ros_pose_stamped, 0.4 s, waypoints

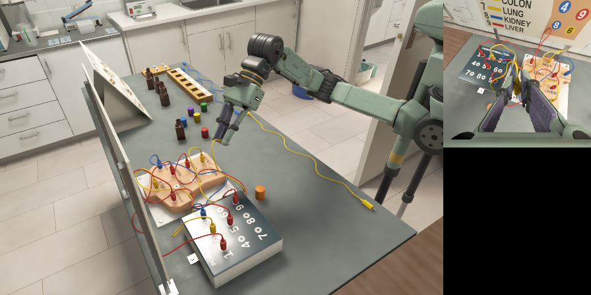R 764 -248 193, 67 20 -72, 30 -95 1, 13. Base. Camera 1032 283 611, -35 -71 -60, -87 49 -7
pose: {position: {x: 0.7639, y: -0.2476, z: 0.1932}, orientation: {x: -0.916, y: -0.142, z: -0.372, w: 0.054}}
gripper: {position: 0.0130}
base: {forward: 0.0000, left: 0.0000, turn_left: 0.000}

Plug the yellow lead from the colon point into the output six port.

pose: {position: {x: 0.8556, y: -0.2139, z: 0.1974}, orientation: {x: -0.840, y: -0.277, z: -0.445, w: 0.139}}
gripper: {position: 0.0112}
base: {forward: 0.0000, left: -0.0002, turn_left: 0.000}
